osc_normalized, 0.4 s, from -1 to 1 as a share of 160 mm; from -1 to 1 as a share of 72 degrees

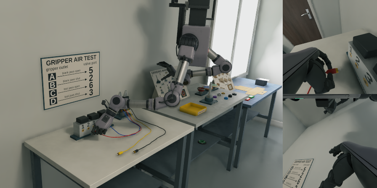R 225 -75 305, 82 54 -17, 27 -10 96, 96, tips 15 -12 123, 26 105 124, 5 106 125, -16 106 122, -40 102 103. L 496 535 41, 29 -16 -94, -27 -96 8, 2, tips 15 -33 108, 22 -55 110, 5 -45 63, -12 -43 56, -28 -40 51. Base. Camera -9 1887 746, 18 -94 -30, -98 -20 5

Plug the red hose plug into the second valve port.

[0.000, 0.000, 0.000, 0.000, 0.000, 0.000, -1.00, 0.000, 0.000, 0.000, 0.000, 0.000, 0.000, 0.000, 0.000, 0.000, 0.000, 0.000, 0.000, 0.000, 0.000, 0.000, 0.037, -0.016, 0.001, 0.000, 0.000, 0.000, 1.00, -0.003, 0.024, 0.010, 0.000, -0.021, 0.011, 0.000, 0.000, 0.000, 0.000, 0.000, 0.000, 0.000, 0.000, 0.000, 0.000, 0.000, 0.000]
